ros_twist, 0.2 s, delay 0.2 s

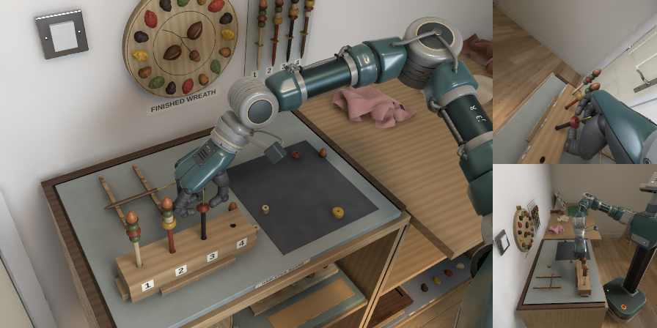R 552 -58 141, 0 0 -100, 49 87 0, 15, tips 18 26 107, 18 68 108, 7 44 71, -10 40 63, -21 39 56. Base. Camera 224 427 785, 33 -66 -67, -87 -49 5

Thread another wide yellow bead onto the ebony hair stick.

twist: {linear: {x: 0.078, y: -0.082, z: 0.020}, angular: {x: 0.00, y: 0.00, z: 0.00}}
gripper: {position: 0.015}
thumb: {thumb_x: 0.000, thumb_y: 0.000, thumb_z: 0.000}
index: {index_x: 0.000, index_y: 0.000, index_z: 0.000}
middle: {middle_x: 0.000, middle_y: 0.000, middle_z: 0.000}
ring: {ring_x: 0.000, ring_y: 0.002, ring_z: 0.005}
little: {little_x: 0.000, little_y: 0.000, little_z: 0.000}
cmd_vel: {linear: {x: 0.000, y: 0.000}, angular: {z: 0.00}}
